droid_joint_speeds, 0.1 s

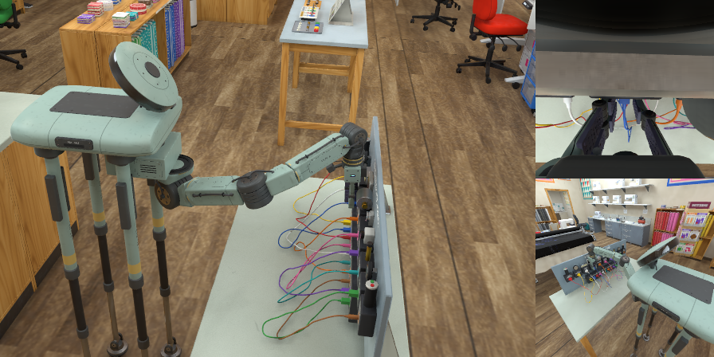R joints 33 110 -77 67 101 -106 36, 833 27 213, 8 -1 -100, 2 -100 1, 26. Torso joints 583. Base. Camera 730 -1613 1259, -10 85 -52, 99 13 3

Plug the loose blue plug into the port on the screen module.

[0.00, 0.00, 0.00, 0.00, 0.00, 0.00, 0.00, 0.76, 0.000, 0.000, 0.000, 0.00]
